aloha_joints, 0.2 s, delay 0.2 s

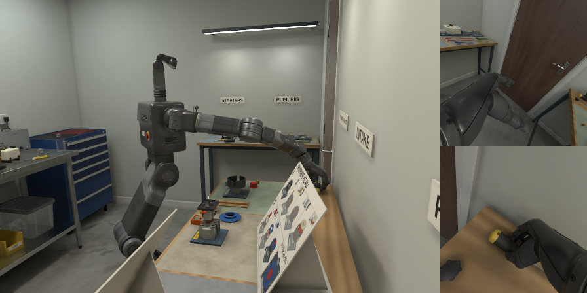R joints 82 46 -110 54 64 -44 72, 620 -481 903, 2 4 -100, 74 -67 -1, 24, tips 16 28 124, 21 67 126, 4 65 125, -12 63 121, -28 62 109. L joints 12 85 -19 111 113 -26 33, 456 304 1103, 15 -81 -57, -98 -18 0, 96, tips 16 11 123, 23 -102 125, 6 -103 126, -10 -40 66, -22 -39 60. Torso joints 382. Base. Camera -471 -1532 1420, 45 87 -20, 88 -47 -3
[0.209, 1.483, -0.338, 1.938, 1.969, -0.453, 0.574, 1.00, 0.016, 0.011, 0.123, 0.023, -0.102, 0.125, 0.006, -0.103, 0.126, -0.010, -0.040, 0.066, -0.022, -0.039, 0.060, 1.424, 0.795, -1.922, 0.940, 1.109, -0.774, 1.261, 0.25, 0.016, 0.028, 0.124, 0.021, 0.067, 0.126, 0.004, 0.065, 0.125, -0.012, 0.063, 0.121, -0.028, 0.062, 0.109, 0.382, 0.000, 0.000, 0.000]

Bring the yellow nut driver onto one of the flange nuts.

[0.208, 1.483, -0.338, 1.938, 1.970, -0.453, 0.574, 1.00, 0.015, 0.012, 0.123, 0.024, -0.106, 0.124, 0.006, -0.107, 0.125, -0.010, -0.040, 0.065, -0.022, -0.039, 0.060, 1.434, 0.802, -1.921, 0.955, 1.107, -0.784, 1.262, 0.09, 0.017, 0.065, 0.107, 0.020, 0.043, 0.117, 0.005, 0.054, 0.120, -0.012, 0.058, 0.120, -0.028, 0.062, 0.109, 0.382, 0.000, 0.000, 0.000]
